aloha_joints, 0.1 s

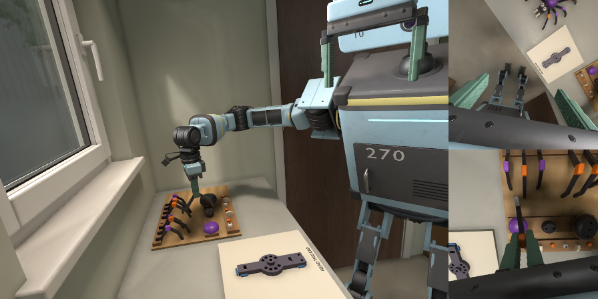R joints 76 85 -51 97 87 -90 40, 418 -558 926, 0 -1 -100, -49 -87 1, 11. L joints 148 0 -75 65 -64 116 -104, 431 -33 1272, 0 0 -100, 0 -100 0, 110. Torso joints 418. Base. Camera 888 70 1290, -69 -68 -27, -67 73 -12
[2.580, 0.000, -1.301, 1.137, -1.121, 2.016, -1.820, 1.00, 1.328, 1.491, -0.887, 1.691, 1.511, -1.577, 0.699, 0.10, 0.418, 0.000, 0.000, 0.000]

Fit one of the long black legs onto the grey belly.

[2.580, 0.000, -1.301, 1.137, -1.122, 2.016, -1.821, 1.00, 1.306, 1.495, -0.878, 1.886, 1.528, -1.575, 0.794, 0.05, 0.418, 0.000, 0.000, 0.000]
